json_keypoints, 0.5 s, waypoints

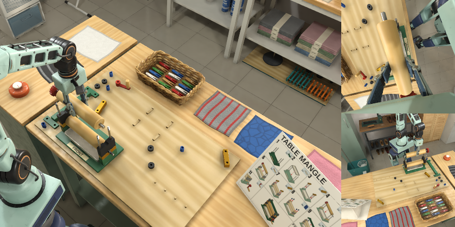R 356 -34 261, 0 0 -100, -95 32 0, 48. Base. Camera -270 -619 1253, 58 20 -79, 37 -93 3
{"arm": {"points": [356.1, -34.0, 381.0, 388.8, -44.6, 261.0, 324.1, -22.8, 260.9]}, "base": [0.0, 0.0, 0.000]}

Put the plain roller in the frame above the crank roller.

{"arm": {"points": [356.5, -34.0, 319.7, 384.3, -42.9, 199.7, 329.4, -24.4, 199.6]}, "base": [0.1, 0.0, 0.000]}
